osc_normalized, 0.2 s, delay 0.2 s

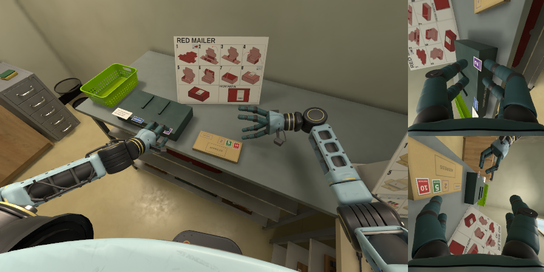R 531 -62 929, -1 96 -28, -8 27 96, 112, tips 18 -66 131, 19 66 131, -19 66 131, -19 -66 131. L 465 242 886, 82 -19 -54, -53 11 -84, 26, tips 19 21 131, 19 -22 132, -19 -21 131, -19 21 131. Base. Head 10 54. Camera 124 14 1395, 57 10 -81, 18 -98 0

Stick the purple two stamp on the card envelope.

[0.000, 0.000, 0.000, 0.000, 0.000, 0.000, -1.00, 0.000, 0.000, 0.000, 0.000, 0.000, 0.000, 0.000, 0.000, 0.000, 0.000, 0.000, 0.000, 0.000, 0.000, 0.000, 0.000, 0.000, 0.000, 0.53, 0.000, 0.000, 0.000, 0.000, 0.000, 0.000, 0.000, 0.000, 0.000, 0.000, 0.000, 0.000, 0.000, 0.000, 0.000, 0.000, 0.000]
